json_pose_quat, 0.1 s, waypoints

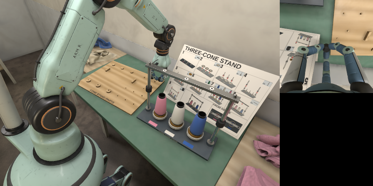R 482 -117 890, 1 0 -100, 53 85 1, 14, tips 0 -15 146, 13 7 146, -12 7 146. Base. Camera -157 -409 1397, 62 42 -66, 55 -84 -1
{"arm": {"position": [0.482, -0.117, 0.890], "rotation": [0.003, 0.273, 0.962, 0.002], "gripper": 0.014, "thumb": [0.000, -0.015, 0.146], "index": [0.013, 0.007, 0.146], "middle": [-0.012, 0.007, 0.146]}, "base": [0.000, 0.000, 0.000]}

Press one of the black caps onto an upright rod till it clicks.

{"arm": {"position": [0.471, -0.184, 0.930], "rotation": [0.002, 0.236, 0.972, 0.000], "gripper": 0.000, "thumb": [0.000, 0.006, 0.134], "index": [-0.015, -0.008, 0.125], "middle": [0.016, -0.008, 0.125]}}
